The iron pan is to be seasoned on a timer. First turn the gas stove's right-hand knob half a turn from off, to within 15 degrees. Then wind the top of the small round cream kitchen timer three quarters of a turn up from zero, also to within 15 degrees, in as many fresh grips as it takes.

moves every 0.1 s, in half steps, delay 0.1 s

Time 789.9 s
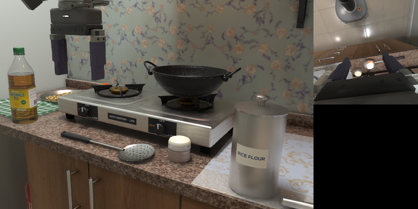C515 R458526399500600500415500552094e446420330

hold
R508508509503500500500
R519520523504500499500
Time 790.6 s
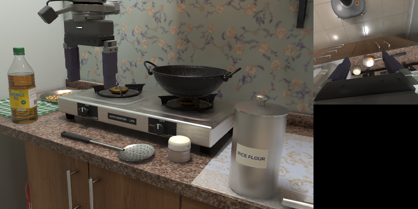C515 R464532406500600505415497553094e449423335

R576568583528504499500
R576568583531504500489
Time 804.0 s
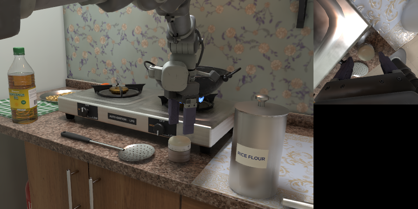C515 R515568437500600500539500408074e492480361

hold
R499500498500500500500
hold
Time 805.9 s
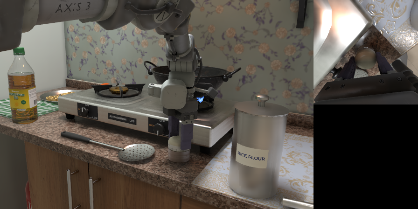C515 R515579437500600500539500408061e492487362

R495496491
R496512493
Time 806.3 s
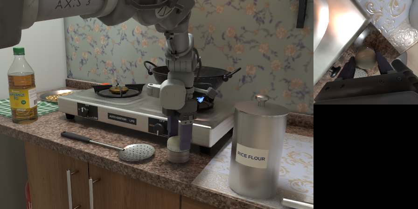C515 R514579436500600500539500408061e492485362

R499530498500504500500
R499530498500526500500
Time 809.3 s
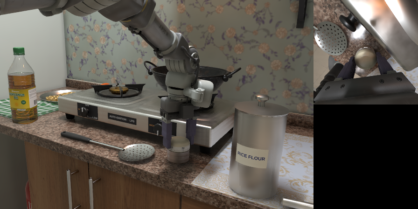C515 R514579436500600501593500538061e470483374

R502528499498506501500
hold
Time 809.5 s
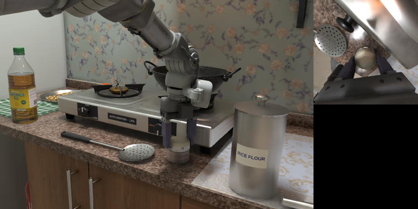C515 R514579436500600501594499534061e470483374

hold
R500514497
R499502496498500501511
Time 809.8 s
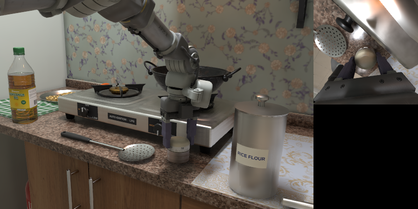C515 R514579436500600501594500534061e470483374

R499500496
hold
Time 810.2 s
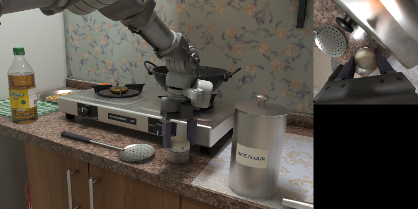C515 R514579435500600501594500534071e470482374

hold
R500494500
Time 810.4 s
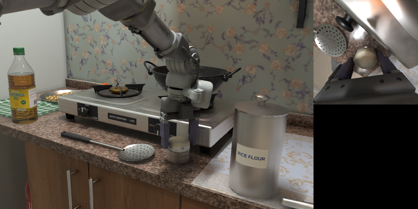C515 R514579435499600500594500534072e470482374

R499478498
R497456497502500499500
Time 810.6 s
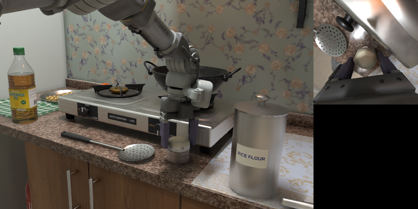C515 R514579435499600500594500534072e470482374

R496428493506500495500
R492412488512500492505
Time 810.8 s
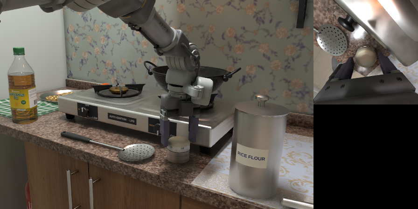C515 R514576435500600501594500534072e469480374

R490410482521500487500
R488416476527500485514e467372449
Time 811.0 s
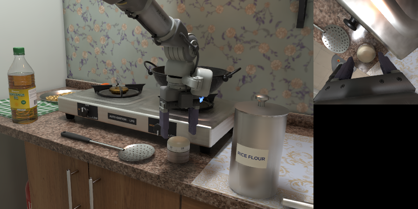C515 R514569434502600503594497534072e467472372

R485426473533500483500
R483434467534500481522
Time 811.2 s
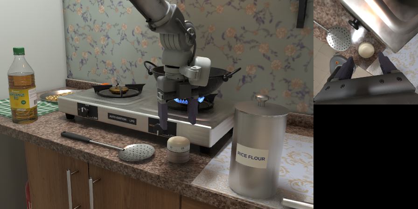C515 R513562433506599511594491533072e464462369

R478440461534500481500
R474444454531500484500
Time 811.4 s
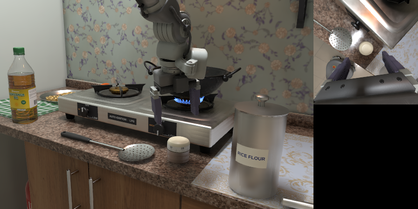C515 R512557431511597521593483532094e462452364

R475452453525500486500
R479464457518500490500
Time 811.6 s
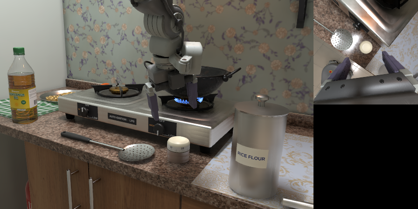C515 R510552427516594530592475530094e460443358

R485478470
hold
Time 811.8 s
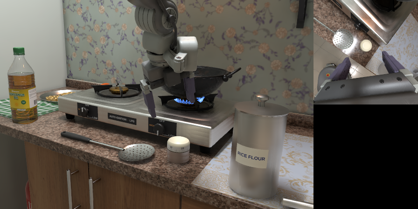C515 R508548423519591536591470528094e459437352

hold
hold
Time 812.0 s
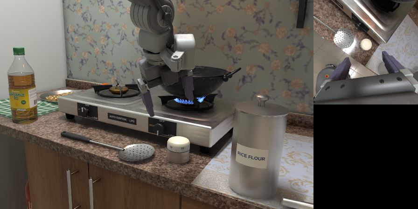C515 R507547421520591537591469528094e459435350

hold
hold
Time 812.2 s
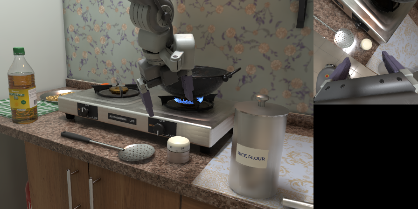C515 R507547421520591537591469528094e459435350

hold
hold
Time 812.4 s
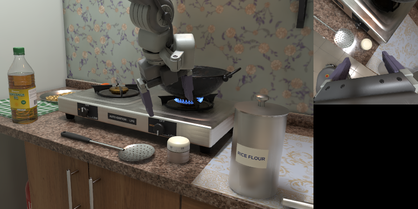C515 R507547421520591537591469528094e459435350

hold
hold
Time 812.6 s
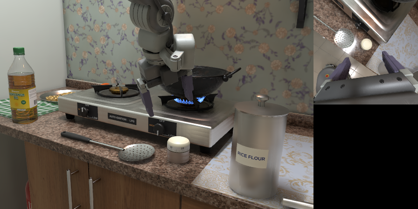C515 R507547421520591537591469528094e459435350

hold
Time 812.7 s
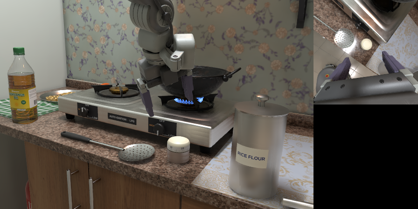C515 R507547421520591537591469528094e459435350

hold
hold
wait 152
done
